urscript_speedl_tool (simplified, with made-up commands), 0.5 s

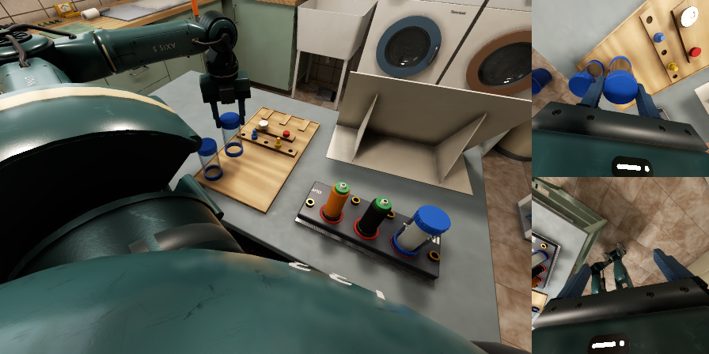R 444 223 -140, 2 100 0, 31 -1 -95, 110. L -95 356 504, -1 100 0, 98 1 22, 53. Base. Head 50 49. Camera 518, 0 76 65, 100 0 0

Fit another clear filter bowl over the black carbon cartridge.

right: speedl(in_tool([0.000, 0.000, 0.000, 0.00, 0.00, 0.00]), a=5)
right: rq_move(0)
left: speedl(in_tool([-0.128, 0.143, -0.080, -0.01, -0.01, -1.46]), a=5)
left: rq_move(153)
set_base([0.000, 0.000, 0.000])
set_head([0.00, 0.00])
